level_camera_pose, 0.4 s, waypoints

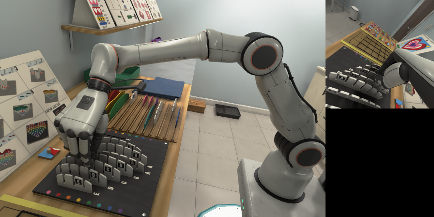R -159 409 431, -2 100 -6, -28 -6 -96, 0, tips 21 56 176, 23 76 178, 9 64 89, -15 61 80, -31 60 72. Base. Camera 1302, 5 46 89, 99 -12 0
R460602358498600494472494404000t500500500i500500500m500500500r500500500l500500500 B500500500

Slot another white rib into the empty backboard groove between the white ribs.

Rt500497500i499503500m500499500l501500500
